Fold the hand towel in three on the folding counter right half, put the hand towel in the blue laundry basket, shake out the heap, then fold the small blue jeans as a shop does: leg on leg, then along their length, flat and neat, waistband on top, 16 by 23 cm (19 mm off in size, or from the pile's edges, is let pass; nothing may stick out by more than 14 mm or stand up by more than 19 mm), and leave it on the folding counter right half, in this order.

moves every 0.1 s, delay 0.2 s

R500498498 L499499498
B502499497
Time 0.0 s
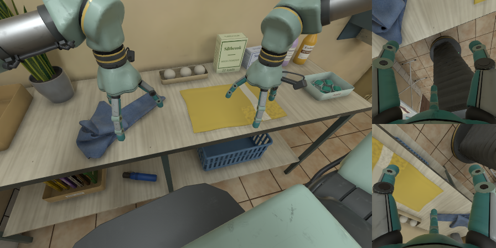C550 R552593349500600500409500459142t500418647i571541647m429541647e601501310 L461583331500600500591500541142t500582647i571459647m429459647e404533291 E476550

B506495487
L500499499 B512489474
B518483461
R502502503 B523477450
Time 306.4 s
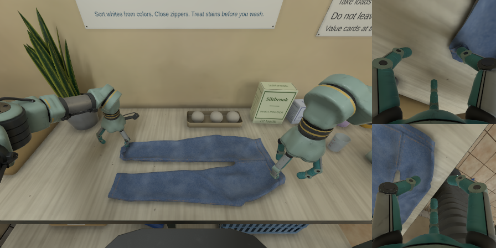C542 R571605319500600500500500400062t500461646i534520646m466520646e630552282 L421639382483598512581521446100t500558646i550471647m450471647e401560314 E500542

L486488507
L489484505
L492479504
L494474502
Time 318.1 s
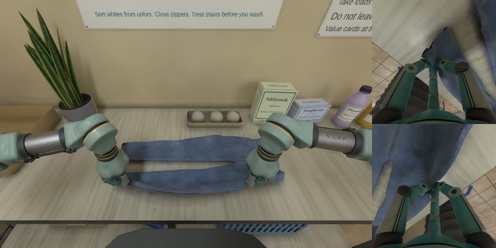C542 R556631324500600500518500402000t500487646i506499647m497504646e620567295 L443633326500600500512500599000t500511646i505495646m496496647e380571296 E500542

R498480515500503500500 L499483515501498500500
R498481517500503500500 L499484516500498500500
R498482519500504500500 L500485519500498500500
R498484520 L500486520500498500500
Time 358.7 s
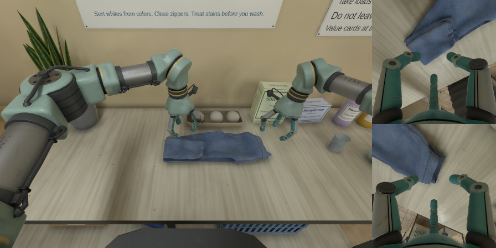C542 R586616370486599500599514496071t500456646i538522647m462522647e613552301 L496608364507600504599493489060t500538647i533481647m467481647e432548324 E500542

R498501498501499500500t500509498i488493497m512493497 L490500499500489500500
R498504498501498499500t500503500i495497499m505498499 L484501500499482500500
R498505499501497499500t500511498i487493497m513493497 L481501501499477500500
R498506499500497498500t500497501i505503501m495503501 L480501501499476500500
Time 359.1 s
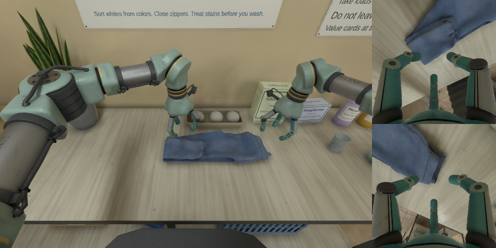C542 R586617370486599500599514497064t500459646i535520646m466520646e613552301 L495608364507600504600494493060t500538647i533481647m467481647e431548324 E500542

R498506499500497498500t500497501 L480501501499475500500
R498506499 L480501501499476500500
R498506499500498499500i504502501m496502501 L480501501499475500500
R498506499500497499500 L480501500499476500500
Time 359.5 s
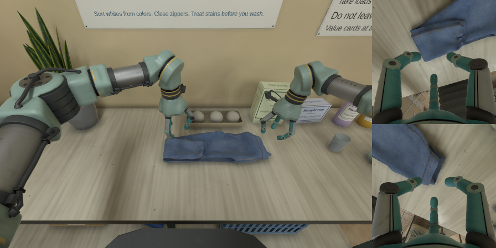C542 R586619370488599500599512500057t500462646i531518646m469518646e613553302 L489608365506600504598494518060t500538647i533481647m467481647e427549323 E500542

R498506498501497498500 L480501500499476500500
R498505498501497498500 L480501501499476500500e492509499
R498505498501497498500 L480501501499476500500
R498505499 L479502501498475501500
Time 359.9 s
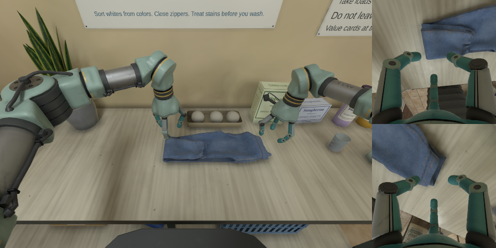C542 R586621370489599499599511503065t500460647i535520646m465520647e612554302 L483609365504600504590494544060t500538647i533481647m467481647e422550322 E500542

R498506499500497499500 L480502501499476501500
R498506499500497499500 L480501501499475501500
R499506499500497498500 L480501501499476500500
R498506499 L480501500499476500500
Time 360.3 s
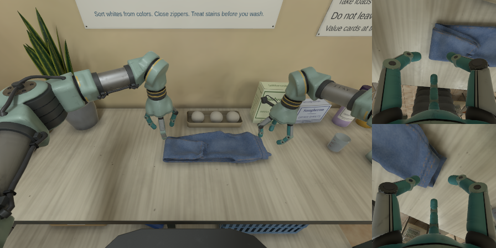C542 R585624370491600500599509505065t500460647i535520647m465520647e612555303 L477610366503600503575496566060t500538647i533481647m467481647e419553321 E500542

R498506499500498498500 L480501500499476500500
R498506498501498498500 L479501500499475500500
R498505498501497498500 L480501501499475500500
R498505498 L480501501499476500500
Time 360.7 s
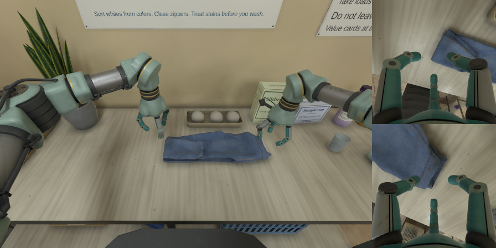C542 R585626370493600499599507508065t500460647i535520647m465520647e611556303 L471611367502600503554497584060t500538647i533481647m467481647e415554320 E500542

R499505499500497499500 L480501501499476500500
R499506499500497499500 L480501501499476501500
R499506499500497498500 L480502501499476501500
R498506499500497498500 L480502501499476500500
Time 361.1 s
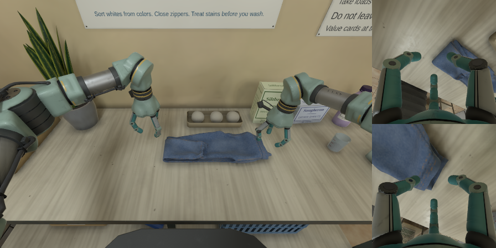C542 R585628370494600500599506511065t500460647i535520647m465520647e611557303 L465612367501600502530498596060t500538647i533481647m467481647e411555319 E500542

R498506499 L480502501499476500500
R498505499501498499500 L483501500499479500500
hold
L495499499
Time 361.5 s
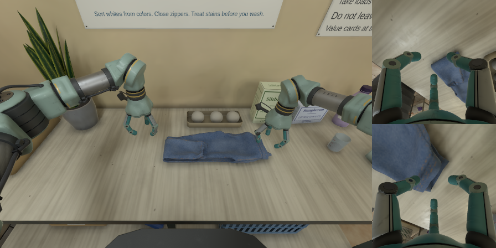C542 R585631370496600499599504514065t500460647i535520647m465520647e610558304 L458613368500600501503499600060t500538647i533481647m467481647e408557317 E500542

hold
hold
R499503499
R499508499
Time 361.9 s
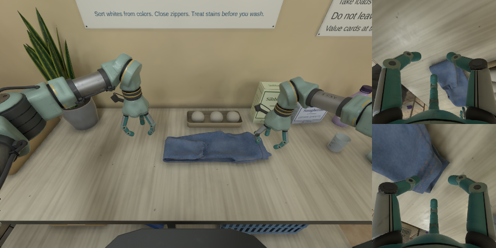C542 R585632370496600500599503515065t500460647i535520647m465520647e610559304 L456613368500600500491500600060t500538647i533481647m467481647e407557317 E500542

R499513499500500501500
R499514499
R499515498
R499514499500500501500
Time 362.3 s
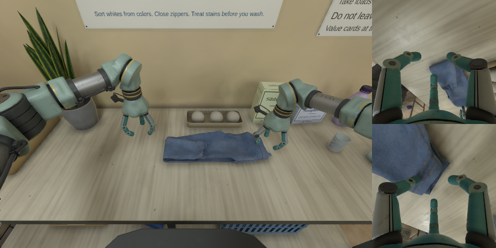C542 R585634371496600500599504515065t500460647i535520647m465520647e610560304 L456613368500600500491500600060t500538647i533481647m467481647e407557317 E500542

R500512499
R500510499
R500508498
R499507498
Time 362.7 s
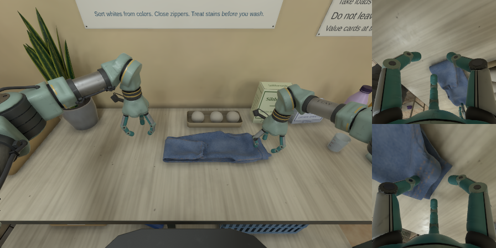C542 R585639371495600500599505515065t500460647i535520647m465520647e609563305 L456613368500600500492500600060t500538647i533481647m467481647e407557317 E500542

R499507498
R499507499
hold
hold
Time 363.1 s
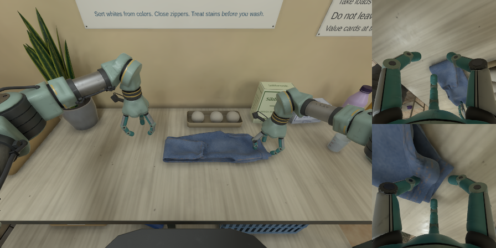C542 R585642370495600500599505515065t500460647i535520647m465520647e608565305 L456613368500600500492500600060t500538647i533481647m467481647e407557317 E500542

hold
hold
R498499498t500505500i496498500m504497500
R497499498
R496499498t500505500i496498500m504498500
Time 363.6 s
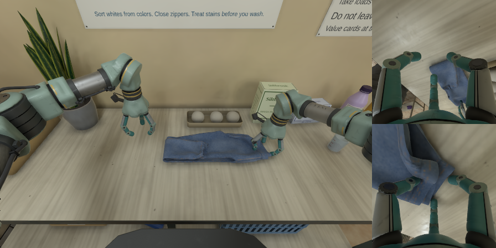C542 R585644371495600500599505515065t500460647i535520647m465520647e608566305 L456613369500600500492500600060t500538647i533481647m467481647e407557317 E500542

R496499498t500505500i496498500m505498500
R496499498t500505500i496498500m505498500
R496499498t500505500i496497500m504497500
R496500498t500505500i496497500m504497500
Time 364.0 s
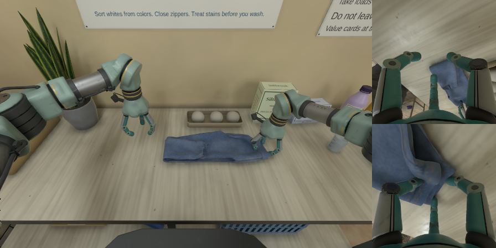C542 R584643370494600500599505515054t500465647i531518647m470518647e608566305 L456613369500600500492500600060t500538647i533481647m467481647e407557317 E500542

R496500498t500505500i496497500m504497500
R495500498t500505500i496497500m505497500
R495500498t500506500i496497500m505497500
R495500498t500506500i496497500m505497500
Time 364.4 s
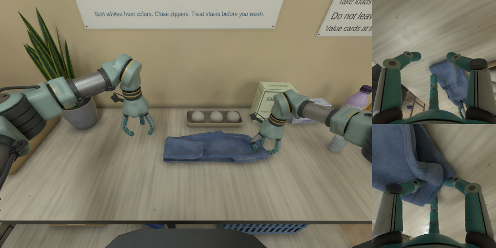C542 R583643370494600500599505515045t500470647i527516647m474515647e608566305 L456613369500600500492500600060t500538647i533481647m467481647e407557317 E500542

R496500498t500506500i495497500m505497500
R496500498t500506500i495497500m505496500
R496500498t500506499i495496499m505496499
R496500498t500507499i495496499m506496499
